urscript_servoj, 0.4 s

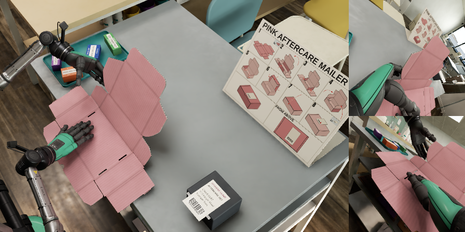R joints 38 29 -78 122 -13 -70 68, 389 64 782, 28 15 -95, 89 34 31, 31, tips 56 104 74, 27 143 97, 4 158 97, -18 148 93, -40 122 85. L joints 35 23 -2 89 80 -81 44, 558 138 953, -24 -94 -25, -91 13 39, 96, tips 15 12 123, 22 -107 124, 4 -106 125, -13 -107 122, -28 -104 102. Torso joints 228. Base. Camera 233 -754 1895, 37 51 -78, 80 -60 0
servoj([0.6585, 0.5083, -1.3567, 2.1241, -0.2320, -1.2242, 1.1798]) # right
rq_move(172) # right
set_thumb([0.056, 0.104, 0.074]) # right
set_index([0.027, 0.143, 0.097]) # right
set_middle([0.004, 0.158, 0.097]) # right
set_ring([-0.018, 0.148, 0.093]) # right
set_little([-0.040, 0.122, 0.085]) # right
servoj([0.6023, 0.4058, -0.0320, 1.5526, 1.3966, -1.4111, 0.7630]) # left
rq_move(0) # left
set_thumb([0.015, 0.012, 0.123]) # left
set_index([0.022, -0.107, 0.124]) # left
set_middle([0.004, -0.106, 0.125]) # left
set_ring([-0.013, -0.107, 0.122]) # left
set_little([-0.028, -0.104, 0.102]) # left
set_torso([0.228])
set_base([0.000, 0.000, 0.0000])

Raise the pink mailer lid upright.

servoj([0.6677, 0.5010, -1.3481, 2.1073, -0.1688, -1.2348, 1.1595]) # right
rq_move(184) # right
set_thumb([0.055, 0.104, 0.074]) # right
set_index([0.027, 0.144, 0.094]) # right
set_middle([0.004, 0.148, 0.108]) # right
set_ring([-0.018, 0.141, 0.101]) # right
servoj([0.2470, 0.4229, 0.1327, 1.9189, 1.4933, -1.3362, 0.3726]) # left
set_index([0.022, -0.108, 0.123]) # left
